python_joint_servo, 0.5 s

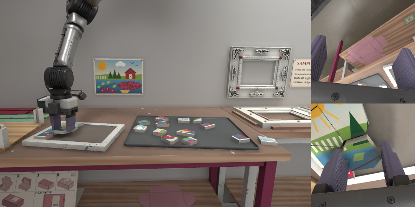R joints 18 62 -78 89 47 -40 12, 264 -431 48, 0 0 -100, -53 85 0, 48. L joints 48 -2 -61 69 40 -96 56, 525 -64 276, 0 0 -100, 0 -100 0, 94. Torso joints 678. Base. Camera 530 309 292, -68 -70 -21, -71 70 1
right.servo_j([0.310, 1.077, -1.361, 1.554, 0.825, -0.701, 0.207])
right.gripper.move(0.048)
left.servo_j([0.836, -0.029, -1.066, 1.204, 0.699, -1.681, 0.983])
left.gripper.move(0.094)
torso.move(0.678)
base.move(0.000, 0.000, 0.000)

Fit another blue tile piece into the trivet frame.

right.servo_j([0.313, 1.061, -1.366, 1.516, 0.840, -0.684, 0.177])
right.gripper.move(0.045)
